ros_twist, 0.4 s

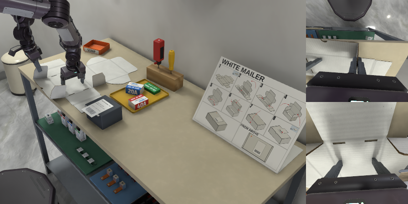R 470 -48 17, 1 31 -95, -100 3 0, 92. L 369 115 66, 18 0 -98, 2 100 0, 3. Base. Camera -87 -1375 886, 52 63 -58, 78 -63 1

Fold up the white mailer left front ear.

right_twist: {linear: {x: -0.001, y: 0.000, z: 0.001}, angular: {x: 0.00, y: 0.00, z: 0.00}}
right_gripper: {position: 0.092}
left_twist: {linear: {x: 0.097, y: 0.000, z: -0.019}, angular: {x: 0.00, y: 0.41, z: 0.00}}
left_gripper: {position: 0.003}
cmd_vel: {linear: {x: 0.000, y: 0.000}, angular: {z: 0.000}}
